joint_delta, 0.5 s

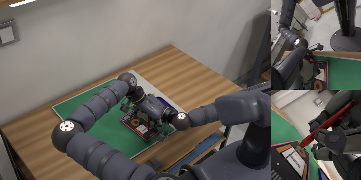R joints 69 24 -96 102 -26 -50 85, 608 68 836, 73 24 -64, 46 51 73, 0, tips 35 65 102, 20 42 63, 5 40 64, -10 38 59, -22 37 55. L joints 91 35 -93 94 122 -74 -72, 468 72 859, 5 3 -100, 58 82 5, 0, tips 18 -34 107, 19 -54 108, 7 -45 63, -10 -43 56, -22 -42 51. Torso joints 566. Base. Camera -283 470 1796, 69 -31 -66, -39 -92 2

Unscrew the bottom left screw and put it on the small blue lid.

Rt500500500i500500501m500500500r500500500l500500500 L498506496510489521534499t500498498i501505497m500500500r500500500l500500501
